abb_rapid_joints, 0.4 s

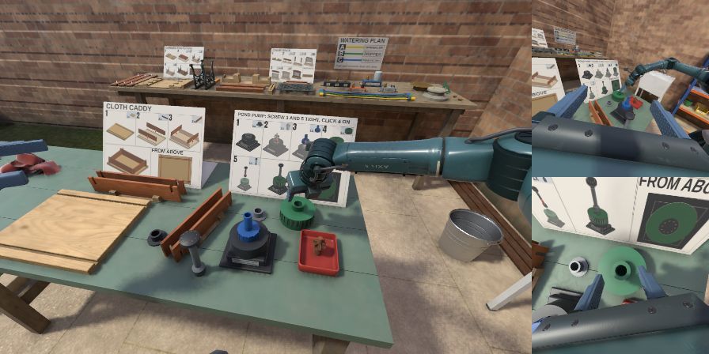R joints 92 41 -108 90 -110 58 55, 594 -213 905, 43 1 -90, 4 -100 1, 60. L joints 35 53 -3 82 -49 82 -60, 504 316 1142, 28 -96 -7, -96 -29 2, 110. Torso joints 396. Base. Camera 115 -16 1340, 80 -15 -59, -19 -98 0
T_ROB_R: MoveAbsJ [92.3,40.7,-107.6,89.6,-110.1,57.8,55.3], vmax, fine, tool0;
T_ROB_R: g_MoveTo 59.6;
T_ROB_L: MoveAbsJ [35.4,52.6,-3.2,81.7,-48.8,82.0,-60.2], vmax, fine, tool0;
T_ROB_L: g_MoveTo 110.0;
Set_torso [395.9];
Set_base [0.0,0.0,0.0];

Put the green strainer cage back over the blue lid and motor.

T_ROB_R: MoveAbsJ [88.1,38.6,-108.2,85.3,-112.5,54.2,55.4], vmax, fine, tool0;
Set_base [0.1,0.0,0.0];
